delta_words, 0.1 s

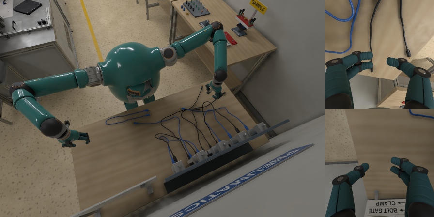R -435 799 208, 0 100 -1, 92 0 40, 50, tips 0 -34 146, 12 33 147, -12 33 147. L 376 887 594, 12 99 11, -62 -1 79, 27, tips 0 23 130, 12 -21 131, -12 -21 131. Base. Camera 974, 2 88 47, 100 -2 0

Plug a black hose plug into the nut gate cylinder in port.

R away 1 tipaway 0 open 1t500500500i500500500m500500500 L away 1 close 1t500500500i500500500m500500500 B499532499
